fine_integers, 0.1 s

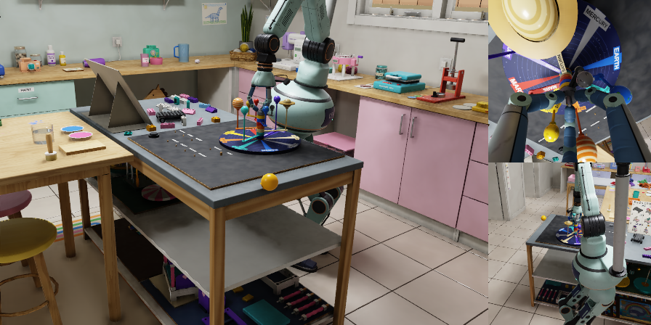R -92 -491 908, -1 -10 -100, -12 -99 10, 19, tips 0 -17 141, 15 9 142, -16 10 143. Base. Camera 638 -2156 1331, -41 85 -34, 90 44 2
-9151,-49090,90778,30383,-1863,-54,1892,0,-1695,14050,1453,857,14244,-1577,981,14265,0,0,0

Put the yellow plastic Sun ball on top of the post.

-9110,-48957,91247,30372,-1867,-48,392,0,-45,13151,-1098,-642,12193,1123,-669,12115,0,6,-1
